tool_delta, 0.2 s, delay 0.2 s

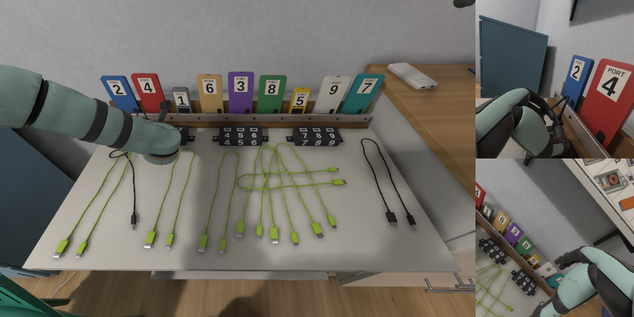R 189 38 256, 0 100 0, 0 0 100, 81, tips 13 -10 103, 18 89 104, 3 90 105. L -262 377 447, -1 51 86, 100 4 -1, 5, tips 15 -26 91, 15 -51 92, 5 -38 53. Base. Head 0 33. Camera 434, 0 77 63, 100 0 0

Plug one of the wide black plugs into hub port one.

R500500500500500500500 L496500501500500500495t501494498i501505497m500500500 B500500500
